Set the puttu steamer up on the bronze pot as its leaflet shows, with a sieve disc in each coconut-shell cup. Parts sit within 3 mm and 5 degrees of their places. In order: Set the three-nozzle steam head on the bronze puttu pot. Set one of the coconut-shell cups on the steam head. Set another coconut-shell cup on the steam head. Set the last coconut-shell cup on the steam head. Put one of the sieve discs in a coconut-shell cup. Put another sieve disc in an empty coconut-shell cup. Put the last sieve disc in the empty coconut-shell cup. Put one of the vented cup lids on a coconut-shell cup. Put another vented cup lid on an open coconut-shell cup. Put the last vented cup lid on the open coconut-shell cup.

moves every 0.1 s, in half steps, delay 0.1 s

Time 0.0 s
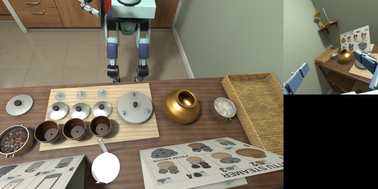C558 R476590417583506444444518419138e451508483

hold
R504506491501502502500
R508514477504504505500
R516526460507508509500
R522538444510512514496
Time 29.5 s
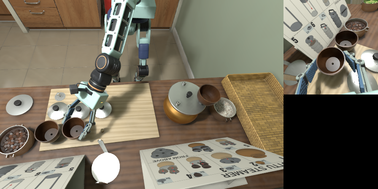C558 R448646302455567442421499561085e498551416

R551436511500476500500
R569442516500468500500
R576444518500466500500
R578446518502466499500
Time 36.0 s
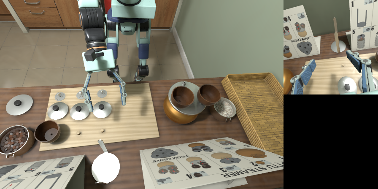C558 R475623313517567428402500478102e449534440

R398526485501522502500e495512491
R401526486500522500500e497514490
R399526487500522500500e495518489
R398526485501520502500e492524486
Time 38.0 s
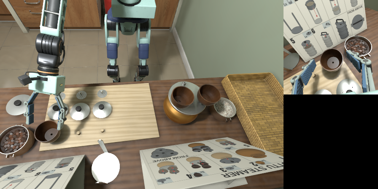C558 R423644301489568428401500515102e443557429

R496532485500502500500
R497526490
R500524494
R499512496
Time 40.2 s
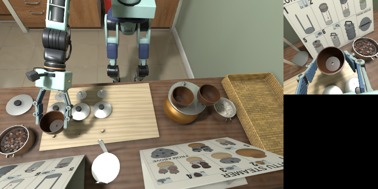C558 R437633304494568427400499508085e448543433

R595452536500484500500e533436528
R595452536502484499500
R597452535502484499500
R595454534502484499500
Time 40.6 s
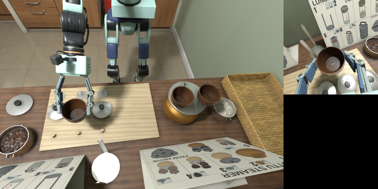C558 R458623312501568427400499497085e456529440

R595454534501486498500
R593454534501486498500
R595454536500484500500
R595454536500484500500
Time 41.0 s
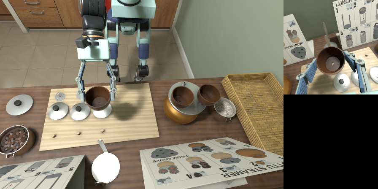C558 R478612320509568428401499487085e461520447

R597454535500484500500
R595456534502484499500
R597464535502484499500
R599472537499484498500e531476521
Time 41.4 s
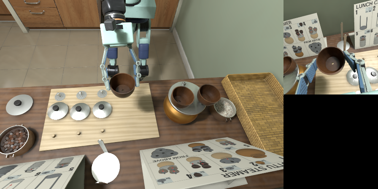C558 R499603328517569429403499475085e466514453

R602480538499486498500e538476518
R602486538500486500500
R602494538500484500500
R604498540500484500500
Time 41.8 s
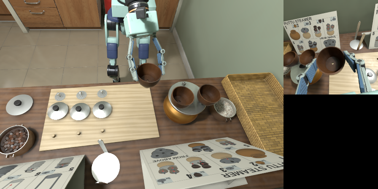C558 R521599336525568431406499465085e474510456

R604500540500486500500
R602500540502486499500
R591500535502486499500
R577500531500488500500
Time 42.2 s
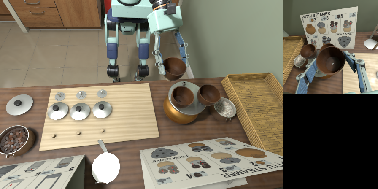C558 R543599345532569435411499455085e483508457

R558500521499492498500
R537500513499494498500
R516500506
R505500503
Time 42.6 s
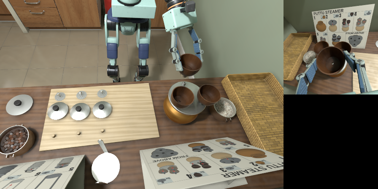C558 R554599349536568437413500450085e486507457

hold
hold
R511514503
R523530508
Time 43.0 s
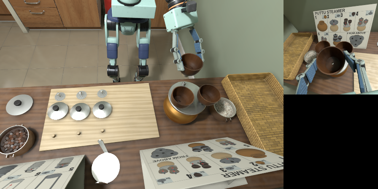C558 R554599349537568437414500450085e488507457

R528546511501502502500
R524554510
R512556507
R502548501
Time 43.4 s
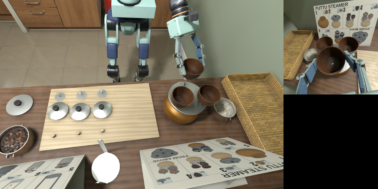C558 R559610352536569437413500450085e502508456

R498540501
R498534501e531512491
R498526501e521510492
R498518501e515506494
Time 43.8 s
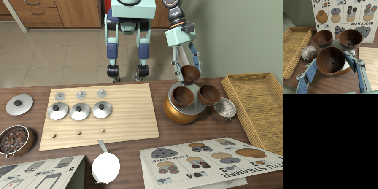C558 R559618351536569437413500450085e510511455

R500510500e509504495
Re502502499
hold
hold
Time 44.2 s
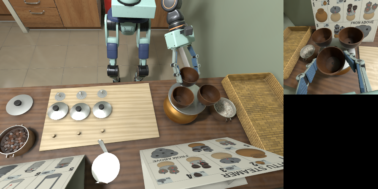C558 R559620351536568436413500450085e511511455

R500504500500500500517
hold
hold
hold
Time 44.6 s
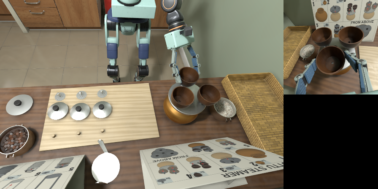C558 R559620352536568436413500450101e511511455

R500498500
hold
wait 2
R500482500
R498462501
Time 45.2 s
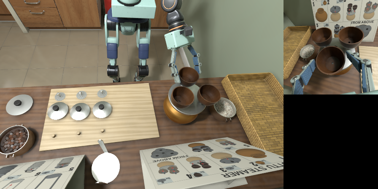C558 R559620352536568437413500450102e510511455

R482452501502502501500
R459456501504506501500
R427472499505512503500
R403490502507514502497
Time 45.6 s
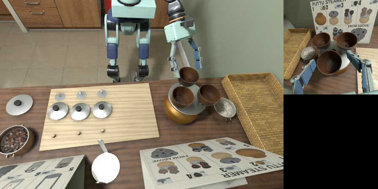C558 R553610352533570436411500454102e497507458

R395504502509516504500
R390508499509518504489
R393514503511518503500
R391520503511518503487
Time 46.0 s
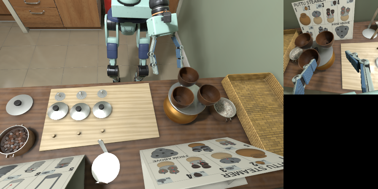C558 R530611352523575437406500465090e483506460

R393526503511516501500
R395532502509516502488e464506498
R397538502509518502500e471508493
R399540501511518501492e466512491
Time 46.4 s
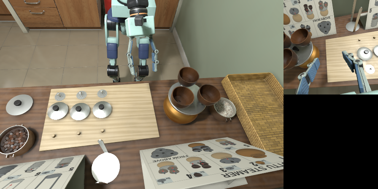C558 R507617352514579441403501477073e474508460

R395542502511518501500
R395542502509516502493
R399542503509516502500
R399540501511518501493
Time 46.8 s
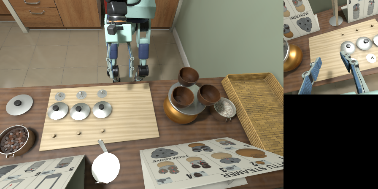C558 R485626353507584445401501490060e465512457

R397540502511518501500
R399542503509518502493
R399542503509518502500
R401540503509516502494
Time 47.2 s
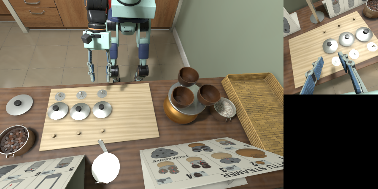C558 R462635353500587452400501503048e455518454

R407536503509516502500
R424530502506514500487
R446522500504510501500
R463516502502506501500
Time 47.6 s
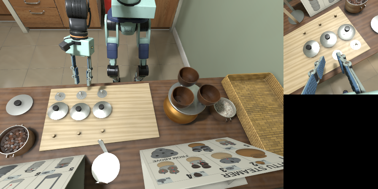C558 R444643354495590457401501514032e448524451

R482508501
R494500500
hold
hold
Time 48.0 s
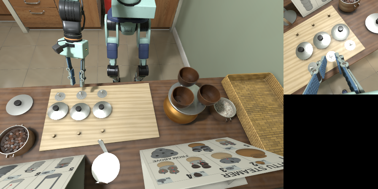C558 R441644354494591458401500515030e447525451

R500518492
R500536485502502499500
R502548483e508526462
R502548485e511524464
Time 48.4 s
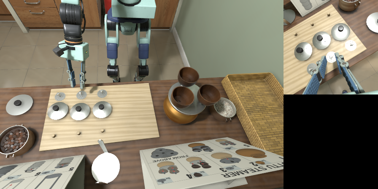C558 R441649352494591459401500516030e447529446

R501540489e507522471
R498534492e504518478
R499518496e503510489
Re501502498
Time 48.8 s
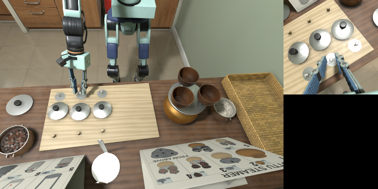C558 R441658349493591459401500516030e448533441

hold
R500498500501500502470
hold
hold
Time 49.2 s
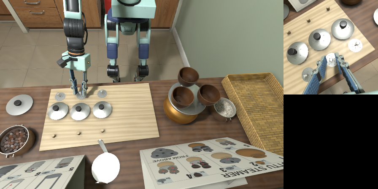C558 R441658349493591459401500516024e449533441

hold
hold
hold
hold
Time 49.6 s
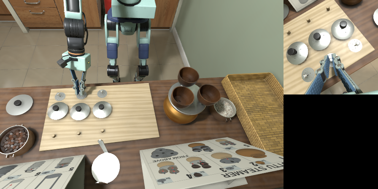C558 R441658349493591459401499516011e449533441

hold
R500484500
R502464499
R512444497500498500500
R528434494499496498500
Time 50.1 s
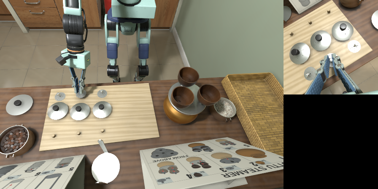C558 R442651349493591459401499516011e449529444

R553436487499490498500
R572442482500486500500
R585442478500486500500
R588442480500486500500
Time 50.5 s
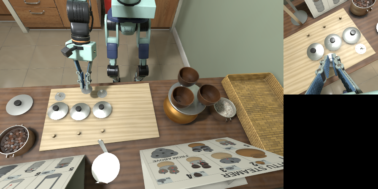C558 R456637346497591458400500507011e453524447

R586444480500486500500
R586444480500484500500
R584444483500484500500
R584442481499486498500
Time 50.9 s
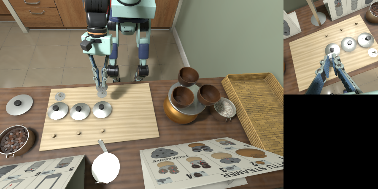C558 R475625342501591458400499496011e459520448

R584442481499486498500
R586444480500486500500
R586448480500486500500
R588450480500484500500
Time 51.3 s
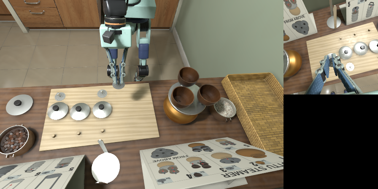C558 R494612338506591458401499485011e465519446

R590458479500484500500
R596466478499486498500
R599476477499486498500
R602484478500484500500
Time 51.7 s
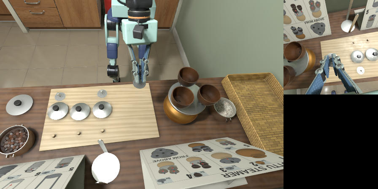C558 R514605333511591460403500474011e472522440

R599492477498486501500
R597498477498486499500
R590500479498486499500
R576500483500488500500
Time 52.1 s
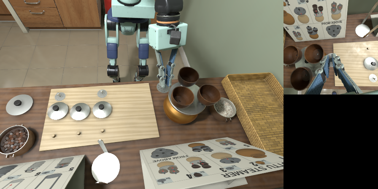C558 R535604328515591461407500464011e481528431

R555498489500492500500
R535500492
R515500496498498499500
hold
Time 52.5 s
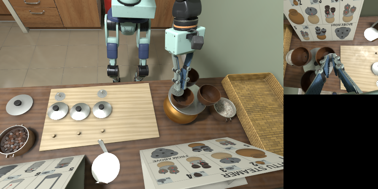C558 R544604327516591462408499460011e486532428

hold
hold
R510512497
R521524494
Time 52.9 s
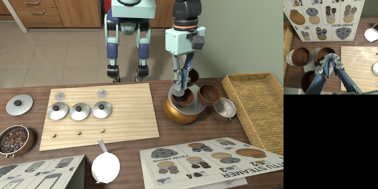C558 R544604326517591461408500460011e486532427

R529534492
R528536494
R516536498
R508532500
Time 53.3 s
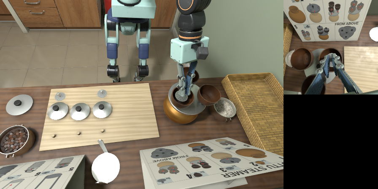C558 R550612325516591461408499460011e490536425

R502532499
R500530500
R498524501
R498518501
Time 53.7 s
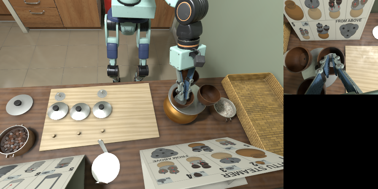C558 R550618325517591461408500460011e490537423

hold
hold
hold
R500500500500502500510
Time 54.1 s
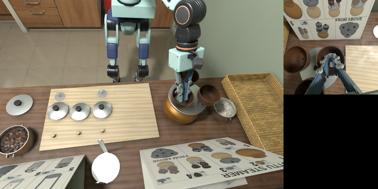C558 R550620325517591461408500460011e489538423

hold
hold
hold
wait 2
R500482500e505492505
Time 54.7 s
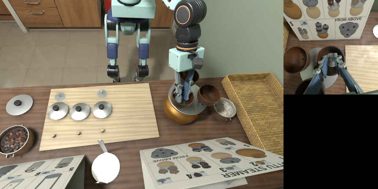C558 R550620325516591461408500461021e490538423

R498462501e505486509
R485452506e494478516
R464458514500504500500
R436474522500508500500
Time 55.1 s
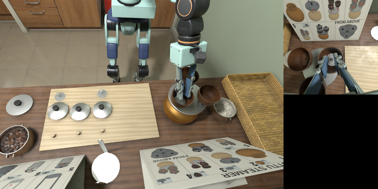C558 R548612326516591461408499461021e488533427

R413492532500512500500
R402510536502514499500
R400522536502514499500
R406530534502514499500
